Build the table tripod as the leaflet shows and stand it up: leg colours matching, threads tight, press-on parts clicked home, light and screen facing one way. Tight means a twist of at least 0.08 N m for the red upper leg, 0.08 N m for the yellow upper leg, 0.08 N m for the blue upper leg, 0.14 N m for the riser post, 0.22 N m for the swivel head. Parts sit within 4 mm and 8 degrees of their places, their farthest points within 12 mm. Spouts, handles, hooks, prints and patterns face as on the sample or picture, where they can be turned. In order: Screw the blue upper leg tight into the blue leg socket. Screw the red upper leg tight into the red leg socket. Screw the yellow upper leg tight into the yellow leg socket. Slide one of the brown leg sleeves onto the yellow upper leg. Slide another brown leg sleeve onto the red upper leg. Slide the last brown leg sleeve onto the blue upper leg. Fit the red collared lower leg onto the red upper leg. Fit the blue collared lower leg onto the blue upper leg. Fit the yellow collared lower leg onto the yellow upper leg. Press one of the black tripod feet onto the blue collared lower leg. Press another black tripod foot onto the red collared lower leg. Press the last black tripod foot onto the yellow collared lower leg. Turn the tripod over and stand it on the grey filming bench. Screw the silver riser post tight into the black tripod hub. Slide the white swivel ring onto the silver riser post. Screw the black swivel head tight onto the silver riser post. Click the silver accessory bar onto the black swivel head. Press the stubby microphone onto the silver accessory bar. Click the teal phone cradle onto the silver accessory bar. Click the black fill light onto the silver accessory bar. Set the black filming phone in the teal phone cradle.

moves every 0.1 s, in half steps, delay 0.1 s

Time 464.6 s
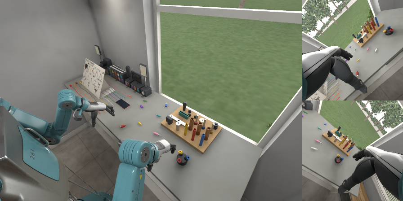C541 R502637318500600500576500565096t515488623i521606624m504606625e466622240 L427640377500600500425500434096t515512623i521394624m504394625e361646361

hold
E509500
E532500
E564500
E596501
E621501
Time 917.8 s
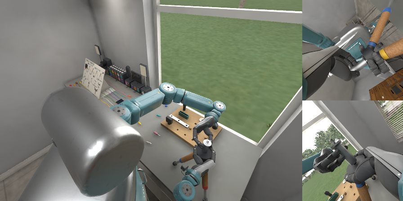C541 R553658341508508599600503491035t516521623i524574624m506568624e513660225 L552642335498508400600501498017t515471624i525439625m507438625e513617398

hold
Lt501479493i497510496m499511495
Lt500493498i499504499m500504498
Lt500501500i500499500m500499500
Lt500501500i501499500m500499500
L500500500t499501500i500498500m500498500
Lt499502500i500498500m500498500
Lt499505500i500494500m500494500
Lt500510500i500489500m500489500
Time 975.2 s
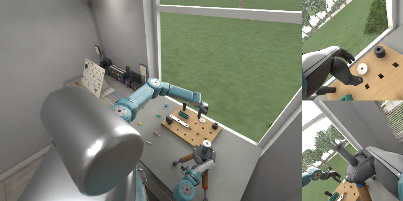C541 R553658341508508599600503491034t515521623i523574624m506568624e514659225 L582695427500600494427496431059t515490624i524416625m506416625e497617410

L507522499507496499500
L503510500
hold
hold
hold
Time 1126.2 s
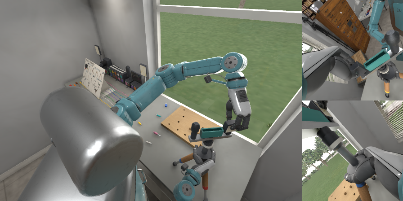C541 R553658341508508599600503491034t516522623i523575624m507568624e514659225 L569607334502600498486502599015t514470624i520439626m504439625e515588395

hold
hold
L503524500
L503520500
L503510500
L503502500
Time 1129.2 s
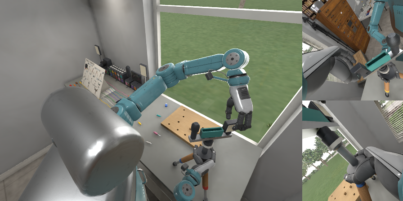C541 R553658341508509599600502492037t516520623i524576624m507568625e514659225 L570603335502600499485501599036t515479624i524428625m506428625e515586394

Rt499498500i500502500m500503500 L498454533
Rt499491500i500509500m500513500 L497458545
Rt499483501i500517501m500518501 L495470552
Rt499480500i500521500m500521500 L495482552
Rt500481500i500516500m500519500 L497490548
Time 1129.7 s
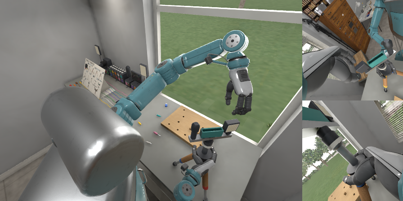C541 R553658341508509599600502492058t515510624i524587625m507581625e514660225 L569592344502600498485502599036t515479624i524428625m506428625e514581393

Ri500510500m500514500 L498496535
R500498500i500502500 L500500520
R500496497 L500500508
R500494492
R496494482
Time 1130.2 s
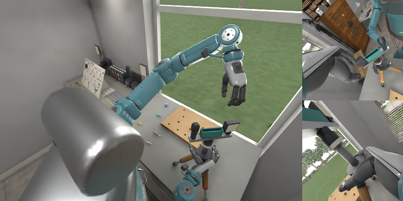C541 R553657341508508599600502492095t515491624i524600626m507601625e514659225 L569591352502600498485502599036t515479624i524428625m506428625e512582395

R496494470
R496494456
R497492445
R495492435
R495492429
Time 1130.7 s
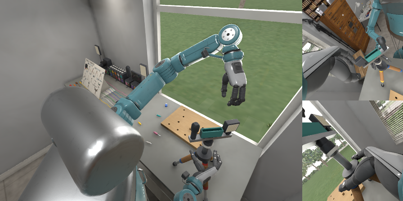C541 R552656331508509599600502491093t515491624i523598627m507602625e514659215 L569590352502600499485502599036t515479624i524428625m506428625e512582395

R504492427501502496500
R515488427502504490500
R531484423502508482500
R545478420502512473500
R558476419500512466500
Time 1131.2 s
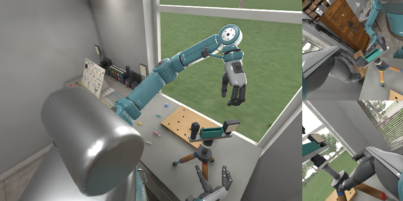C541 R555652311512507599599495488093t515491624i523598627m507602625e510657197 L569590352502600499485502599036t515479624i524428625m506428625e512582395

R568476415496514459500
R568476415491512456500t500506501i500501499m499495500
R560480419486508455500i500501499
R549488424481502460500i500502499m500496500
R539500434474496470500i501504498e495474463
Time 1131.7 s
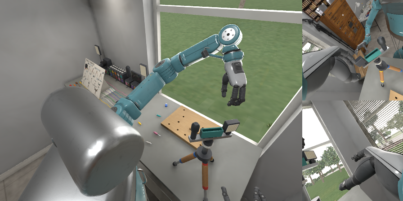C541 R572646288525506597588458480086t516495625i523596627m506598625e502657186 L569590352502600499485502599036t515479624i524428625m506428625e512582395

R529510441462490484500i501504498e509448449
R519524445452484499500i501505498
R506536446446482513500t500508501i500505499m500496500e502444451
R497546445442484526500t500500499i500507498m500499500e491466465
R484554449437484533500t500499499i500503498e499464473
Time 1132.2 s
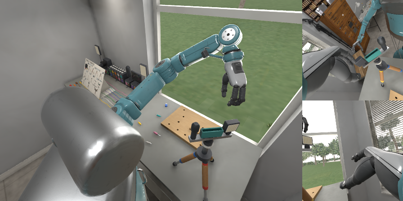C541 R579651273518534592584445504084t515497625i524595627m507597625e502645174 L569591352502600499485502599036t515479624i524428625m506428625e512582395

R475562452432490539500i500501499m500502500e513452479
R465564459427494543500i500501499
R462562464426504539500i500503498
R466552474427516529500i500504498
R480536486431530515500t500505501i500507498m500498500
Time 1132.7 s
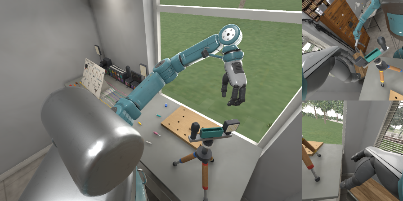C541 R570670258487586550594494533083t515498624i523595627m507596625e506635170 L569590352502600499485502599036t515479624i524428625m506428625e512582395

R494520491438538502500t500517502i500501500m500492500
R507504493451540492500t500499500i501505498m500501500
R513492493463536488500i501503498
R511486494476528487500i501503498m500504500
R510488496486518488500i500503498
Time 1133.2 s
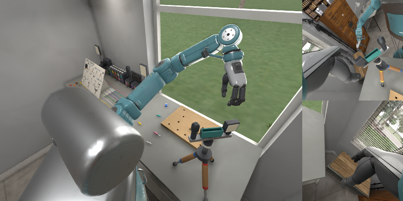C541 R570674253495600506600505499079t515501625i523596627m507595626e519633183 L569591352502600499485502599036t515479624i524428625m506428625e512582395

R506494497494508494500
R501500501499502499500i500504498
Rt500505501i500506499m500498500
Rt500514502i500502500m500493500
R499500499t501522501i500496501m500490500
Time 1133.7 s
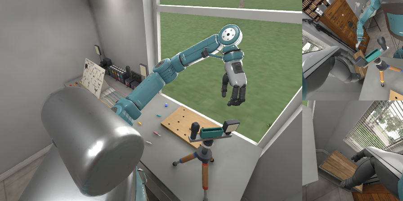C541 R572673252500600500600500490083t515498624i523597627m507596626e521633186 L569590352502600499485502599036t515479624i524428625m506428625e512582395

Rt500495499i500502499m500503500
Ri501500498 B498502501
B492507503
B484513505
Ri500501499 B476519508
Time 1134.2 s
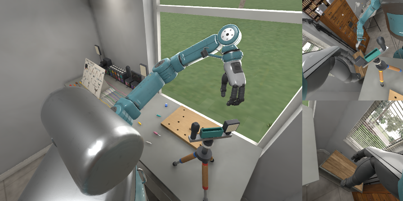C541 R571673253500600500600500491081t515500625i524596626m507596626e520633187 L568591353501600499485501599036t515479624i524428625m506428625e510582396

R497498503 B469525510
Rt500499500 B463529512
B458533514
B454536515
B451539516
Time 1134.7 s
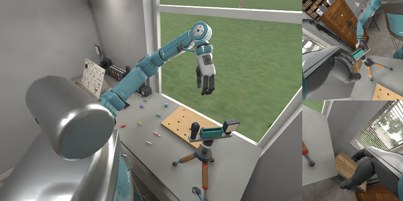C541 R553673273500600500600500495084t515497624i524596625m507596626e505633204 L546591373501600499481501598036t515479624i524428625m506428625e487582413

B449541517
B448541517
B449541517
B450540517
B452538516
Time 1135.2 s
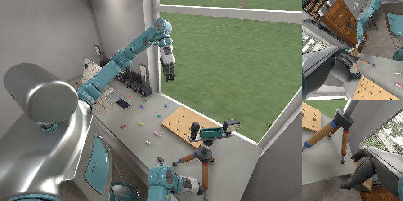C541 R525673302500600500600500502084t515497624i524596625m507596626e482633231 L511590401502600499475502597036t515479624i524428625m506428625e450582437

B456535515
B460532513
B466527511
B472522509
B479517507
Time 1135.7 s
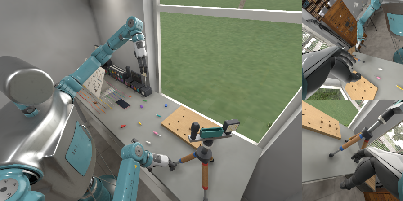C541 R499673325500600500600500507084t515497624i524596625m507596626e461633251 L480590423502600499469502595036t515479624i524428625m506428625e418582456

B486512505
B493506503
B499503505
B501507513
B501515525
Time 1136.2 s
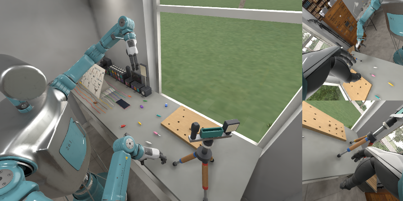C541 R492673332500600500600500509084t515497624i524596625m507596626e455633258 L471590430502600499468502595036t515479624i524428625m506428625e407582462

B500523538
B500530549
B499535557
B499539564
B499541570
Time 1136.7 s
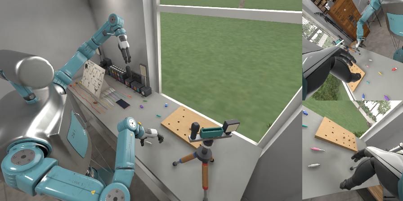C541 R489673365500600500597500525084t515497624i524596625m507596626e464633286 L453590459502600499453501588036t515479624i524428625m506428625e385582480

B499543573
B499544574
B499544574
B499543572
B499540567
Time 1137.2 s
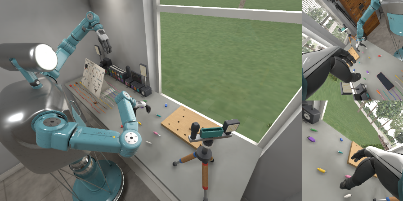C541 R471673423500600500586500551084t515497624i524596625m507596626e468633339 L410591502502600500430502572036t515479624i524428625m506428625e339582503

B499535560
B500530551
B500525542
L502500498 B500519531
B500511519
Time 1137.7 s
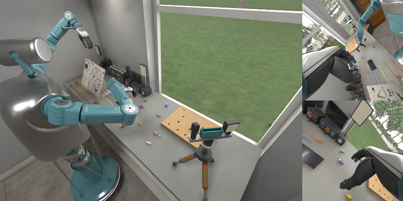C541 R447673460500600500574500567084t515497624i524596625m507596626e461633380 L371590525502600500417502556036t515479624i524428625m506428625e299582512

B500504508
hold
hold
hold
hold
